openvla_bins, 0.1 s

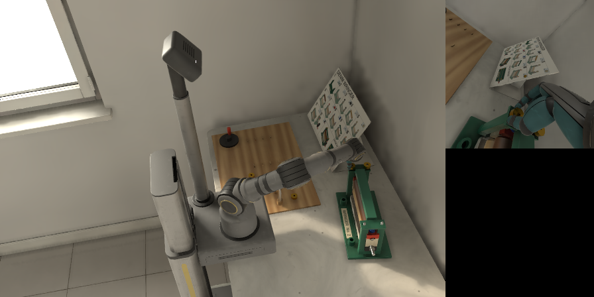R 502 65 1843, 11 73 68, 32 -67 67, 7, tips 14 25 103, 14 53 105, 5 37 53. Base. Camera 2283, -12 -73 -67

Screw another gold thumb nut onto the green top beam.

129 128 127 128 131 130 0 126 113 136 125 144 138 128 128 128 128 128 128
